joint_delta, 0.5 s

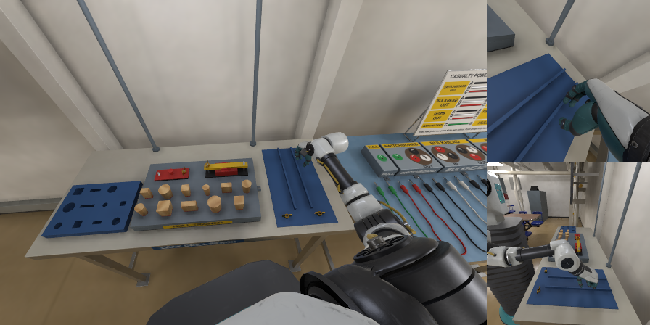R joints 10 42 83 41 -58 -1, 482 -504 32, 0 0 -100, 100 -6 0, 30, tips 15 24 124, 24 69 126, 6 69 125, -10 40 66, -21 39 60. Torso joints 448. Base. Head -23 49. Camera 61 -39 672, 61 -25 -75, -39 -92 -1

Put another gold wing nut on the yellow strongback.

R504500490505503493499t500500500i500501500m500500500r500500499l500500500 B512638340 E501500
